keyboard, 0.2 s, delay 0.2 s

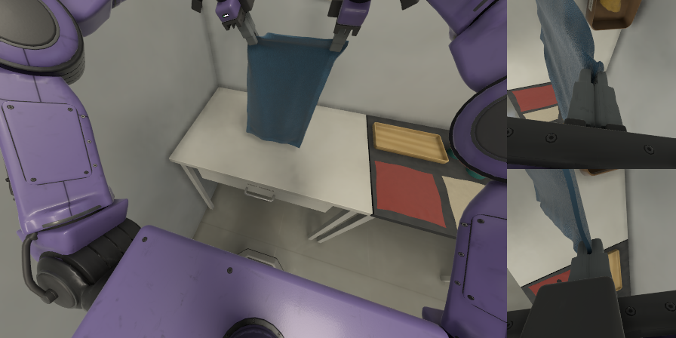R 218 202 510, 12 90 42, 27 -44 86, 3. L -3 214 580, 45 84 29, 27 -44 86, 5. Base. Head 17 58. Camera 1474, 0 85 53, 100 0 0

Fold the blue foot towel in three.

R> x2 L> x5
